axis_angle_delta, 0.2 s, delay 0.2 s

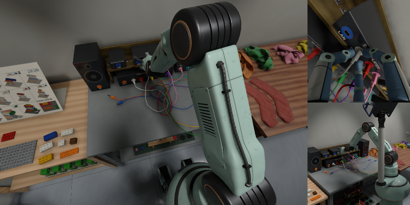R 681 64 164, 85 -4 -53, 22 -88 42, 20, tips 0 -18 146, 15 8 146, -16 9 146. Base. Head -15 58. Camera 40 192 714, 51 -14 -85, -26 -97 0

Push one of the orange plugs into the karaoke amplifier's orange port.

position: -3.4 -0.8 2.9; rotation: 0.59 -0.02 -0.81 3.5; gripper: 2.1; thumb: 0.0 -0.1 0.0; index: 0.1 0.0 0.0; middle: 0.0 0.0 0.0
head: 0.1 -0.1
